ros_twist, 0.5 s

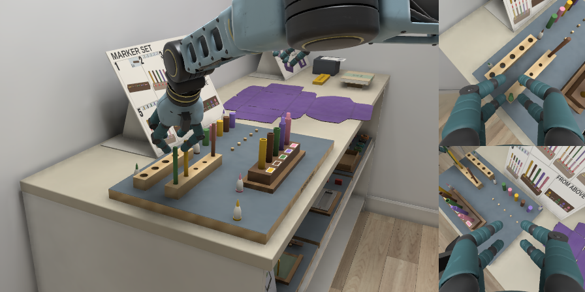R 518 -252 248, 38 39 -84, 71 -71 0, 27, tips 19 -22 131, 19 22 131, -19 22 131, -19 -22 131. L 588 213 142, 38 -39 -84, -71 -71 0, 18, tips 19 17 131, 19 -17 131, -19 -18 131, -19 17 131. Base. Camera 151 905 456, 41 -84 -37, -89 -45 3

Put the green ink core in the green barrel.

right_twist: {linear: {x: 0.000, y: 0.000, z: 0.000}, angular: {x: 0.00, y: 0.00, z: 0.00}}
right_gripper: {position: 0.027}
right_thumb: {thumb_x: 0.000, thumb_y: 0.000, thumb_z: 0.000}
right_index: {index_x: 0.000, index_y: 0.000, index_z: 0.000}
right_middle: {middle_x: 0.000, middle_y: 0.000, middle_z: 0.000}
right_ring: {ring_x: 0.000, ring_y: 0.000, ring_z: 0.000}
left_twist: {linear: {x: 0.000, y: 0.000, z: 0.000}, angular: {x: 0.00, y: 0.00, z: 0.00}}
left_gripper: {position: 0.000}
left_thumb: {thumb_x: 0.000, thumb_y: -0.014, thumb_z: 0.000}
left_index: {index_x: 0.000, index_y: 0.013, index_z: 0.000}
left_middle: {middle_x: 0.000, middle_y: 0.010, middle_z: 0.000}
left_ring: {ring_x: 0.000, ring_y: -0.013, ring_z: 0.000}
cmd_vel: {linear: {x: 0.000, y: 0.000}, angular: {z: 0.000}}
